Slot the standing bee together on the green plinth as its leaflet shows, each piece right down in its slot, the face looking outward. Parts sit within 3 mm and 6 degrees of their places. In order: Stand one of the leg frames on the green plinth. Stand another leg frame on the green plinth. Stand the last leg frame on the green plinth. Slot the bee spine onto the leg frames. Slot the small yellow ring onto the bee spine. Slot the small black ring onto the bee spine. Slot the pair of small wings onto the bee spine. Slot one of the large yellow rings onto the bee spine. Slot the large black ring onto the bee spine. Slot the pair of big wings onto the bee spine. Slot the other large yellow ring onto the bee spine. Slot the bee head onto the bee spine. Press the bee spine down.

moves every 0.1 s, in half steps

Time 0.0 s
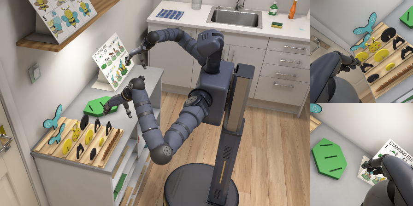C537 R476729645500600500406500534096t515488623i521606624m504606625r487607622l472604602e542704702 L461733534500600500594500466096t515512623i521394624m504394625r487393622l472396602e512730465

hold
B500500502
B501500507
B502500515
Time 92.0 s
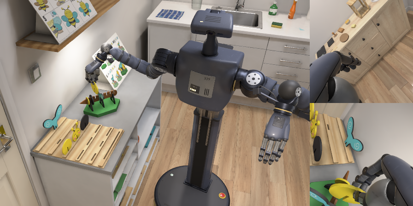C537 R410755638496600501415497447002t515537624i525552626m506555625r490542556l478542551e502741648 L604696441500600500546500589096t515512623i521394624m504394625r487393622l472396602e679694482

R500526500
hold
hold
hold
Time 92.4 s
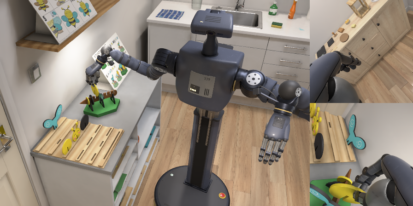C537 R410759639496600501416497446002t515537624i525552626m506555625r490542556l478542551e503742647 L604696441500600500546500589096t515512623i521394624m504394625r487393622l472396602e679694482

R499498499499506499500
R499498499496510499500
R497498500494512500500
R499500501494512500500
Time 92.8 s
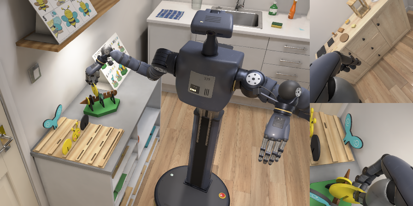C537 R410759639496600498412496453002t515537624i525552626m506555625r490542556l478542551e503743646 L604696441500600500546500589096t515512623i521394624m504394625r487393622l472396602e679694482

R500504500494510500500
R500510500
R500514500
R500518500500502500500
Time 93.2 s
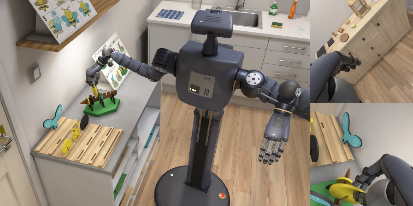C537 R410761639496600496410495456002t515537624i525552626m506555625r490542556l478542551e504744645 L604696441500600500546500589096t515512623i521394624m504394625r487393622l472396602e679694482

R500524500
R500528500
R500530500
R500532500
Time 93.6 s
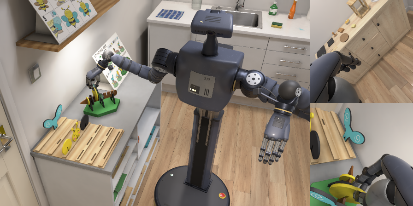C537 R410767639496600496410495457002t515537624i525553626m506555625r490542556l478542551e505746643 L604696441500600500546500589096t515512623i521394624m504394625r487393622l472396602e679694482

R500532500
R500532500
R500532500
R500528500
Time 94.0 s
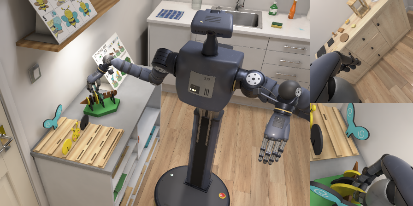C537 R410775639496600496410495457002t515537624i525553626m506555625r490542556l478542551e507748641 L604696441500600500546500589096t515512623i521394624m504394625r487393622l472396602e679694482

R500516500
hold
hold
R500500500
hold
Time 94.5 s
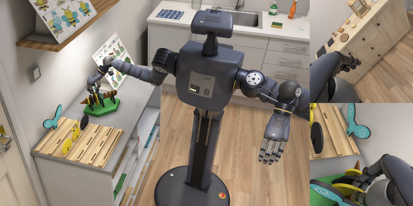C537 R410776639496600496410495457002t515537624i525552626m506555625r490542556l478542551e507749641 L604696441500600500546500589096t515512623i521394624m504394625r487393622l472396602e679694482

Rt502509498i498495498m500496498r500501500
Rt501503499i499498499m500499499
R500498500t500499500i500501500m500501500r500499500
Rt500498500i500502500m500502500r500499500
Rt500497500i500503500m500503500
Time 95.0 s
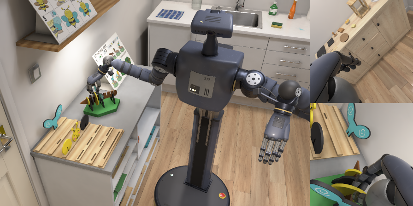C537 R410776639496600496410495457006t515534624i524554626m506556625r490542556l478542551e507749641 L604696441500600500546500589096t515512623i521394624m504394625r487393622l472396602e679694482

Rt500496500i500504500m500504500
Rt500497500i500507500m500504500r500500503l500499504
Rt501500500m500503500r500499503l500499503
Rr500499507l501498506
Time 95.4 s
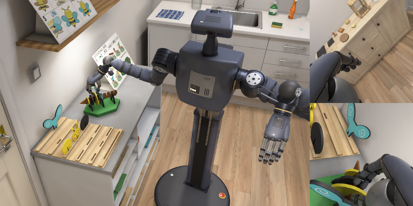C537 R410776639496600496410495457014t515532624i524561626m506561625r490541559l478541554e507749641 L604696441500600500546500589096t515512623i521394624m504394625r487393622l472396602e679694482

R500496500t500501500l501499503
R500476494500502500500i499500500r500500504l500500503
R498460484500506500500t500496500i499503500m500504500r500500502l500500502
R492470459501518499500i500504500r500500502
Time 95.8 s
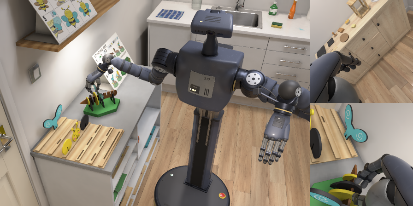C537 R409770636496600496408495460018t515531624i524563626m506563625r490540564l478540558e507748642 L604696441500600500546500589096t515512623i521394624m504394625r487393622l472396602e679694482

R485490434501530496500
R481500418500536497500r500500501l501500501
R479502417501536499500
R482504417503536497500e472532451
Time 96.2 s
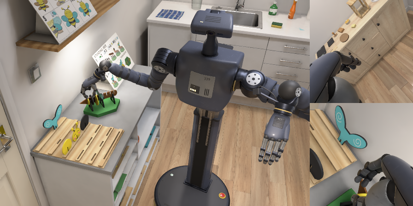C537 R406770619498600498401497485022t515529624i524566626m506565625r490540566l479540559e504753635 L604696440500600500546500589096t515512623i521394624m504394625r487393622l472396602e679694482

R482502417501536496500
R481502418500536497500
R481502418501536499500
R482502420501536499500
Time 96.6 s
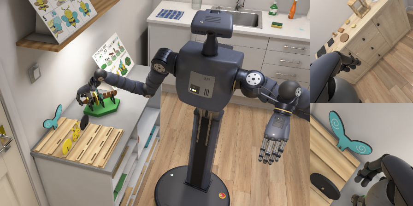C537 R402771601499600499401499513022t515529624i524566626m506565625r490540566l479540559e495759623 L604696441500600500546500589096t515512623i521394624m504394625r487393622l472396602e679694481

R484504427503534497500
R490516449501522499500
R495526473500512500500
R498520490
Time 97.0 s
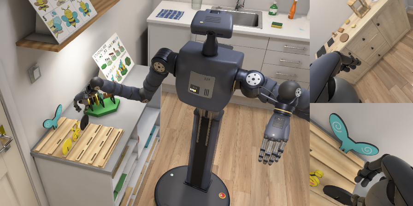C537 R400774591500600500404500528022t515529624i524566626m506565625r490540566l479540559e490761614 L604696440500600500546500589096t515512623i521394624m504394625r487393622l472396602e679694481

hold
hold
hold
R499522501t500501500i500498500
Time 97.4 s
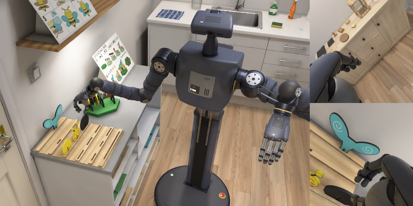C537 R400775591500600500404500527022t515529624i524566626m506565625r490540566l479540559e490762613 L604696440500600500546500589096t515512623i521394624m504394625r487393622l472396602e679694481

R497544503t500505499i499496499m500498499
R500548503t500502500i500498500m500498500
R501542501t500504499i500498499
R500526500t500501500i500497500m500498500
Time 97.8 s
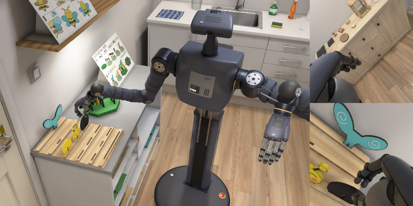C537 R400785592500600500404500527015t515532624i524562625m506563625r490540566l479540559e494763613 L604696441500600500546500589096t515512623i521394624m504394625r487393622l472396602e679694481

R500510500t500503500i500495500m500496500
R500502500500500500500m500496500
Rt500503500i500495500m500496500
Rt500503500i500495500m500496500
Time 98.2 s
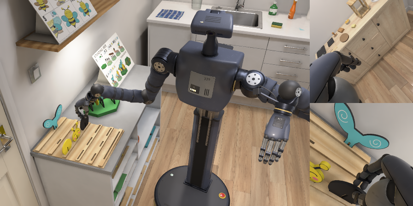C537 R400785592500600500404500527007t515535624i524556626m506558625r490540566l479540559e494763613 L604696441500600500546500589096t515512623i521394624m504394625r487393622l472396602e679694481

Rt500503500i500495500m500496500
Rt500501500i500495499m500496500
Rt500498500i500500499m500495500
Rm500495500
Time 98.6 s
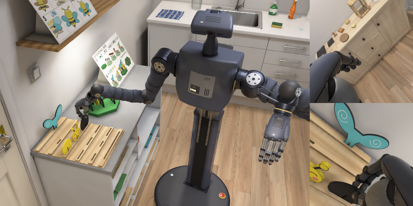C537 R400785592500600500404500527005t515534625i524554625m506554625r490540566l479540559e494763613 L604696441500600500546500589096t515512623i521394624m504394625r487393622l472396602e679694481

Rt500506499i499498500m500500499
Rt501512497i499495499m500500498r500500498l500500498
Rt501515496i498493498m500498498r500500497
R500496500t501511496m500495497r500500497l501500497
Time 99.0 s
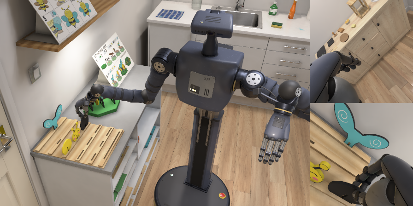C537 R400785592500600500404500527002t515537624i524554626m507555625r490540564l479540557e494763613 L604696441500600500546500589096t515512623i521394624m504394625r487393622l472396602e679694481

R500474500r500500497
R500448503i499493498m499495498r500500497l501500498
R506424514500494500500r500500497l500500498
R511410527500488500500
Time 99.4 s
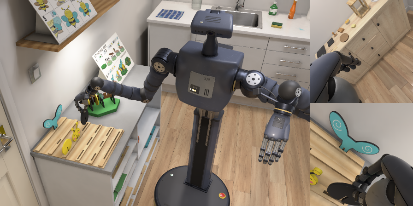C537 R400773594500600500403500524002t515537624i524553626m506554625r490540560l479540554e491762614 L604696440500600500546500589096t515512623i521394624m504394625r487393622l472396602e679694481

R520414546500478500500r500501497l500500498
R527426564500470500500
R533442575501466501500r500501498l500501498
R533454578501464501500
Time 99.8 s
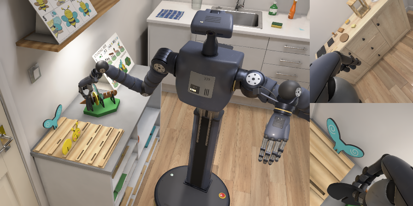C537 R406758608499600501400499502002t515537624i524553626m506554625r490541558l479540552e492757625 L604696441500600500546500589096t515512623i521394624m504394625r487393622l472396602e679694481

R533462581501464501500i498494497r500501498
R533464581501464501500
R533464581500464500500t502511497r499501499l500501499
R533464581500464500500
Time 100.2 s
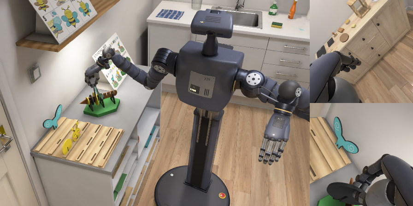C537 R413750626498600501403498475002t515537624i524553625m506554625r490542556l478541551e498752635 L604696441500600500546500589096t515512623i521394624m504394625r487393622l472396602e679694481

R533464581501464501500
R535466580503464500500
R530484573501466501500
R526506563500470500500
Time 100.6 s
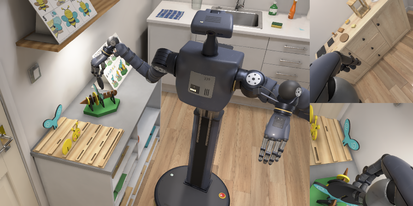C537 R420745642496600501413497451002t515537624i524553625m506554625r490542556l478542551e502746644 L604696441500600500546500589096t515512623i521394624m504394625r487393622l472396602e679694481

R517532538500482500500
R506550514
R501554501501500499500
R500546500
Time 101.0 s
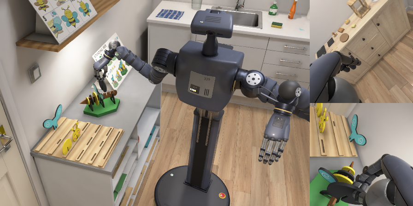C537 R422755646497600501416498446002t515537624i524553625m506554625r490542556l478542551e506747643 L604696441500600500546500589096t515512623i521394624m504394625r487393622l472396602e679694481

R500528500
hold
hold
hold
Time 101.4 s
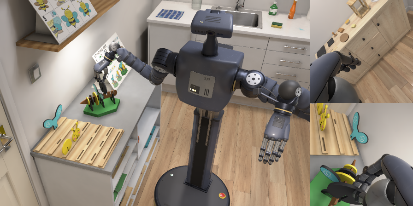C537 R422757646497600501416498446002t515537624i524553625m506554625r490542556l478542551e507748642 L604696441500600500546500589096t515512623i521394624m504394625r487393622l472396602e679694481

R499500499499506501500
R496500499496512502500
R496502499494512503500
R497506500496510502500
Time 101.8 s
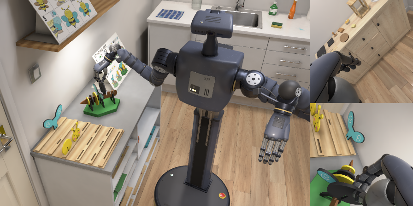C537 R421757645495600498412495452002t515537624i524553625m506554625r490542556l478542551e507750640 L604696441500600500546500589096t515512623i521394624m504394625r487393622l472396602e679694481

R497514500
R499518499
R500524500
R500530500
